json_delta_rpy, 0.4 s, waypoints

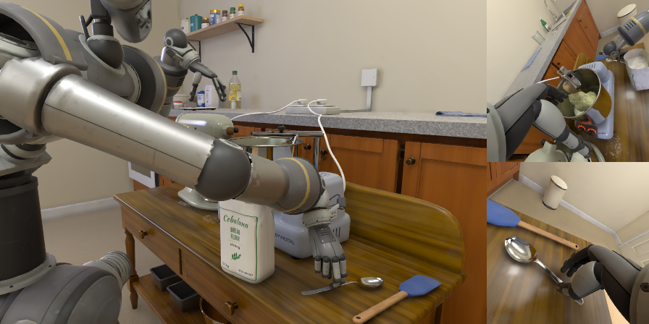R 769 41 31, 4 10 -99, 31 -95 -9, 18, tips 12 24 104, 21 54 106, 5 55 105, -8 34 55, -18 34 48. L 419 398 418, 0 0 -100, -100 0 0, 81, tips 13 10 103, 18 -89 104, 3 -90 105, -11 -90 102, -24 -88 86. Camera 661 -622 408, -12 98 -18, 99 12 -1

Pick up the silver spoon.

{"right": {"position": {"x": 0.2, "y": 0.2, "z": -16.3}, "rotation": {"roll": 0.0, "pitch": 0.0, "yaw": -2.3}, "grip": 0.24, "thumb": {"thumb_x": 0.1, "thumb_y": -1.1, "thumb_z": 0.0}, "index": {"index_x": -0.3, "index_y": 2.1, "index_z": -0.2}, "middle": {"middle_x": 0.0, "middle_y": 0.8, "middle_z": 0.0}, "ring": {"ring_x": 0.0, "ring_y": 0.1, "ring_z": 0.8}, "little": {"little_x": -0.1, "little_y": -0.5, "little_z": 1.3}}, "left": {"position": {"x": 0.0, "y": -0.1, "z": 0.0}}}
